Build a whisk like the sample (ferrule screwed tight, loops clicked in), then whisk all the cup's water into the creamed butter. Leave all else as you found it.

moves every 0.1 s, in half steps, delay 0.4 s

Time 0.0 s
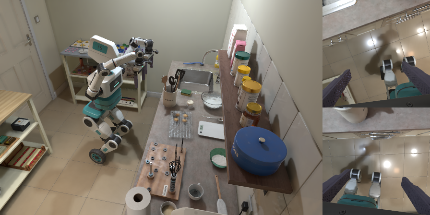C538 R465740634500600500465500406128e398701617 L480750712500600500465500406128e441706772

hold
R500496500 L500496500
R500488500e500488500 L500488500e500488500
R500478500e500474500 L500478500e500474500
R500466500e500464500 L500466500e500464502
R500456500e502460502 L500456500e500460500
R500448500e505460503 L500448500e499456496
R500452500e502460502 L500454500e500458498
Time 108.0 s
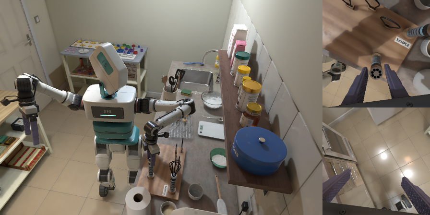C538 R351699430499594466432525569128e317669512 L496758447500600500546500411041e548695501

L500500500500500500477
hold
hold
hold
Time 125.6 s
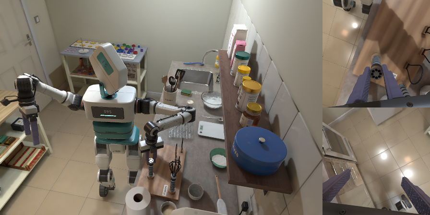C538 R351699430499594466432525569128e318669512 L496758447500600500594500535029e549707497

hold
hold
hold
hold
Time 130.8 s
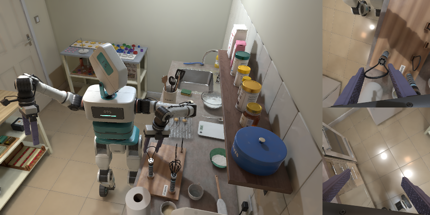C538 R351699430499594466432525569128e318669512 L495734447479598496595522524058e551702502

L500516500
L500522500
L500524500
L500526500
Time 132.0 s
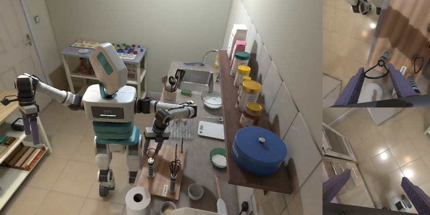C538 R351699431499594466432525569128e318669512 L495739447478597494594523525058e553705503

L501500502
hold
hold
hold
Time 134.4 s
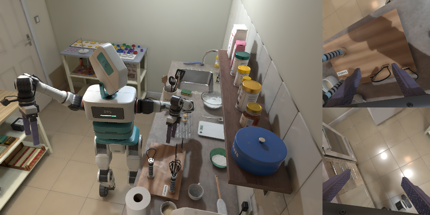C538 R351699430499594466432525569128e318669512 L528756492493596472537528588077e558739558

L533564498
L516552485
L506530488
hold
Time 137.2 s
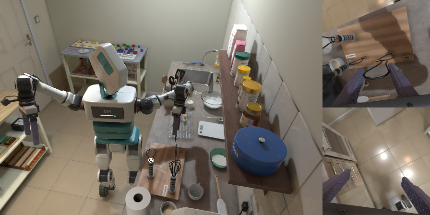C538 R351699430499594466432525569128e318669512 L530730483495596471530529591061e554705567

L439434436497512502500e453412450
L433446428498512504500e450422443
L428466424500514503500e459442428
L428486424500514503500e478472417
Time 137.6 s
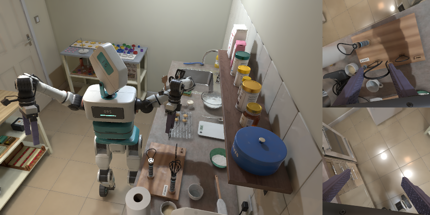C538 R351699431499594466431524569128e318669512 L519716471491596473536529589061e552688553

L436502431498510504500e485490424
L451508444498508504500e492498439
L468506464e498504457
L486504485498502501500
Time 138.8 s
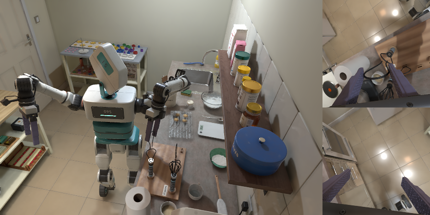C538 R351699430499594466432525569128e318669512 L495707446484595474549530582061e539670525

L500594500
L501578502
L501552502
L500532500
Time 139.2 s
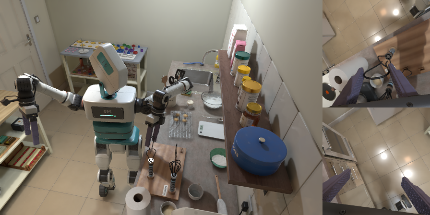C538 R351699431499594466432525569128e318669512 L495719446483595474548531582061e543674525

L498524501
L500524500
L500526500
L501526502
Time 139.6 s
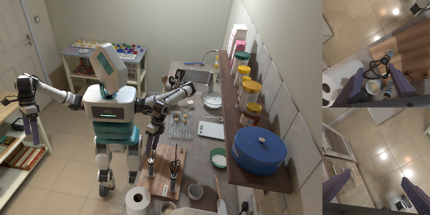C538 R351699430499594466432525569128e318669512 L495734446483595474548531582061e548680525

hold
hold
hold
hold
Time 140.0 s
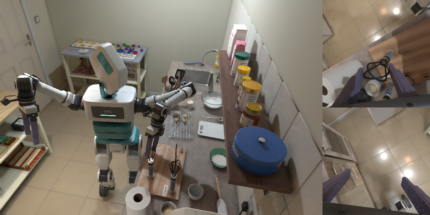C538 R351699431499594465432525569128e318669512 L495737446483595472548532581061e549682525

L503530500
L503532500
hold
hold
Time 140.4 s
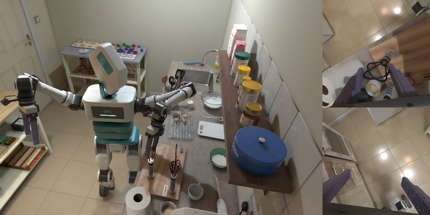C538 R351699431499594465432525569128e318669512 L494737446483594472548533581061e550682525

L504536502
L504540502
hold
hold
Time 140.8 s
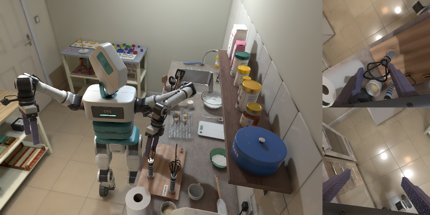C538 R351699431499594465432525569128e318669512 L494737446483594471548534581061e550683525

hold
L504518502507500500519
L504502502
L502498503
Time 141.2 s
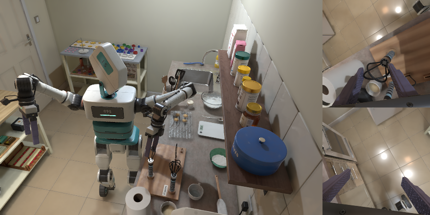C538 R351699431499594465432525569128e318669512 L494738446483594471548534581061e550683525

L501498504
hold
hold
hold
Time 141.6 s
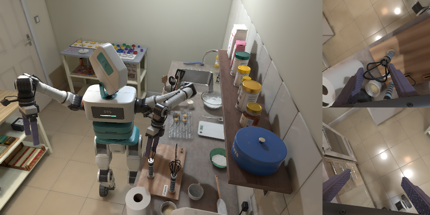C538 R351699430499594466432524569128e318669512 L495738445482594472548533581061e550683525

hold
hold
L528504487
L558510474
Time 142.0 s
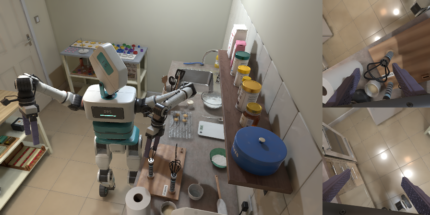C538 R351699430499594466431525569128e318669512 L495737446483595473548532582080e549682525

L568528481499496498500
L568546497500488497500e525540516
L566558508501478494500e526546525
L568566514500470493500e530558530
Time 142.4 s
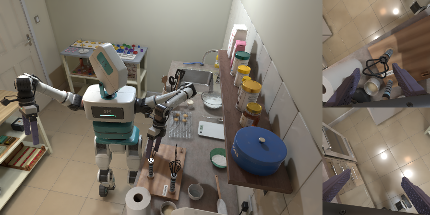C538 R351699431499594466432525569128e318669512 L499738444483595474548531582080e550683525

L569572518500466493500e532574529
L565572516498466494500
L548572507498476494500e521582512
L530570497499488496500e507532510
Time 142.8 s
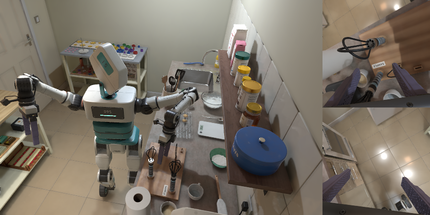C538 R351699431499594466432525569128e318669512 L514748444488595472539530587080e555692528

L518562494e501508504
L510548493e501514494
L502526493e502510496
L500508497
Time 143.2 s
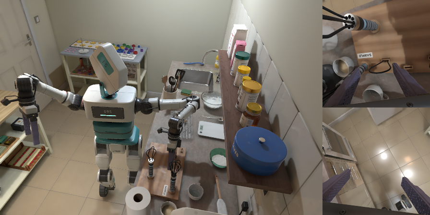C538 R352699431499594466431525569128e318669512 L526764446497595469521531593080e561711532

hold
hold
L498500501500500500469
hold
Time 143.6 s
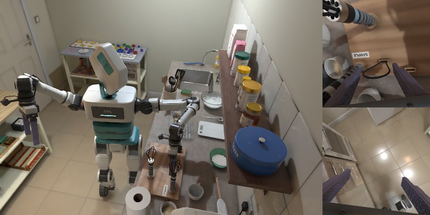C538 R351699430499594466432525569128e318669512 L528773444498595469521530593080e562713532

hold
hold
hold
hold
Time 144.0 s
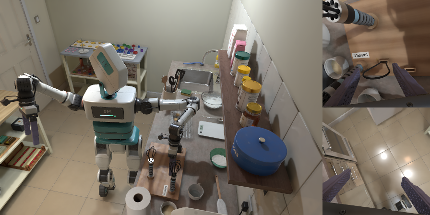C538 R351699430499594466432525569128e318669512 L527773444499595469521530593080e562713532

hold
hold
L498466501500498500500
L497430500500494500500
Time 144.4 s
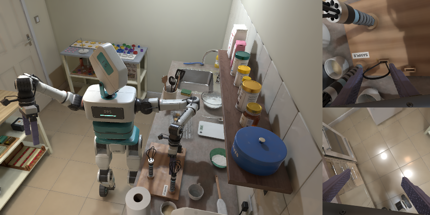C538 R351699430499594466432525569128e318669512 L527773444499595469521530593064e562713532

L488412501501488502500
L477406502501484502500
L467404500500482503500
L463406500500482503500
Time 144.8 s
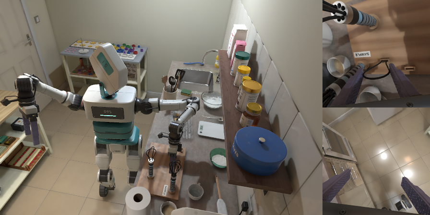C538 R351699430499594466432525569128e318669512 L527767444499595469520531593064e562713532

L461406502500484503500
L461406502500484503500
L461408502500482503500
L464408502500482503500
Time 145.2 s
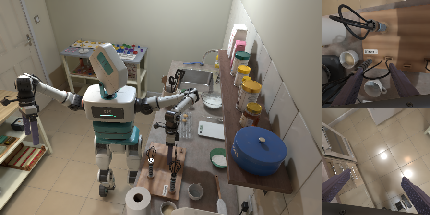C538 R351699431499594466432525569128e318669512 L522747445502595469507530595064e557696531

L463406500500484503500
L461408502500484503500
L456418501500484503500e456458485
L451432502500484503500e466472475
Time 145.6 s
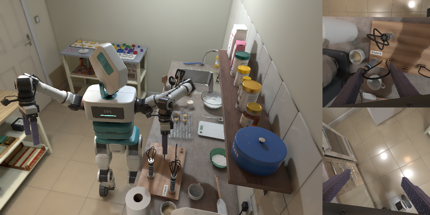C538 R351699430499594466432524569128e318669512 L513726445504595470494530595064e548679530

L450462503500486503500e475484474
L454486502498490501500e485492476
L471498502e494498485
hold
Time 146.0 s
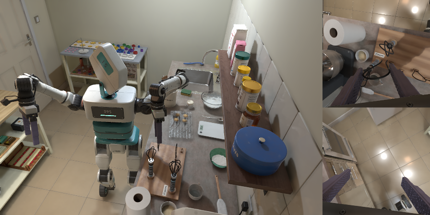C538 R351699431499594466432525569128e318669512 L504707446506595470482530594064e537667528

hold
hold
hold
hold
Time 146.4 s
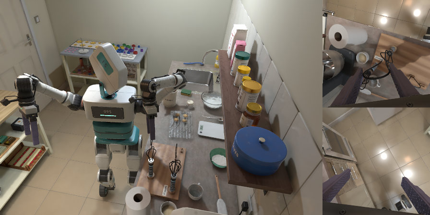C538 R351699430499594466432525569128e318669512 L496703446508595470476531592064e533664523

L499516498503500500500
L499534498
L502564499
L502586499
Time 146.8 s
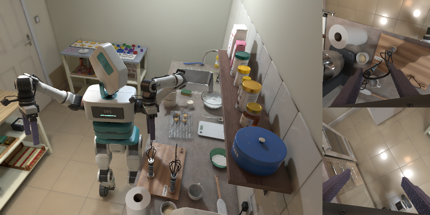C538 R351699430499594466432525569128e318669512 L496704446507595470476531592064e533665523

L500600500
L498598501
L500570503
L500540500
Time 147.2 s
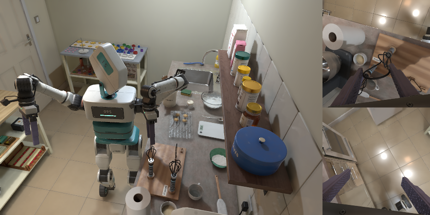C538 R351699430499594466432525569128e318669512 L496714446507595471476530592064e535667522

L500526500
L500526500
L500532500
L500538500
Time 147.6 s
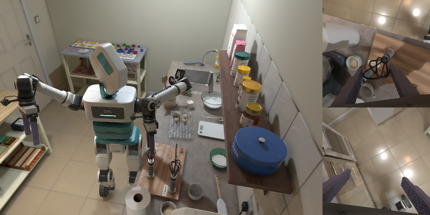C538 R351699430499594466432525569128e318669512 L496732446507595471476530592064e541672521

L501540502
hold
hold
hold
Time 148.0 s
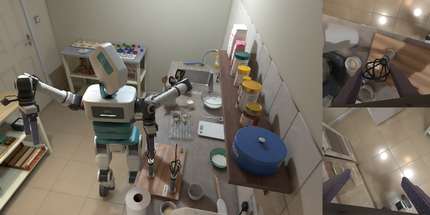C538 R351699431499594466432525569128e318669512 L495736446507595470476531592064e542673521

L505514504508498501519
L505498504
L502494503506500501500
hold
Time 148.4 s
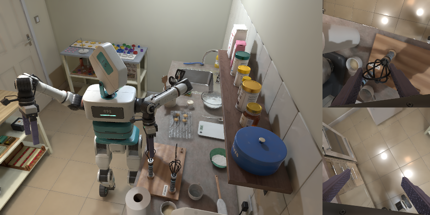C538 R351699431499594465432525569128e317669512 L495736445507594468476533591064e542674521

hold
hold
hold
hold
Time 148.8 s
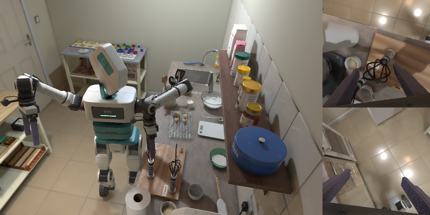C538 R351699430499594466431524569128e318669512 L496736446507595470476531592083e542674521

hold
L498464511503504500500
L495428524504508499500
L495408534504510499500
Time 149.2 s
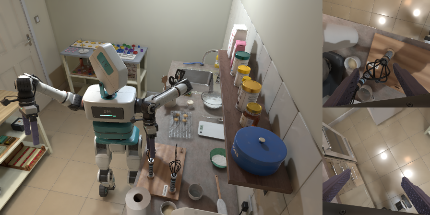C538 R351699430499594466431525569128e318669512 L496736446507595471476530592083e542673521

L498402537506510501500
L504402542506510501500
L512412546506512501500
L526444545504510499500
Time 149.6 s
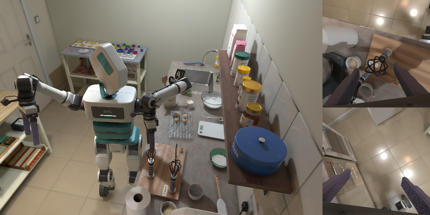C538 R351699430499594466432525569128e318669512 L495725449506596473479528594083e541672523

L541482544503508500500
L559520546503508500500
L573546548506510501500e558570534
L579558548507510500500e554576542
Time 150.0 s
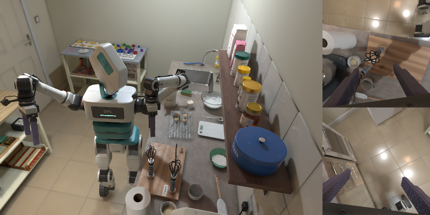C538 R351699430499594466432525569128e318669512 L497705459503597476487524596083e539669528

L579560548507510500500e546578548
L577558550504512499500e541584544
L573554548504512499500e537592532
L562552539504508499500e524576529
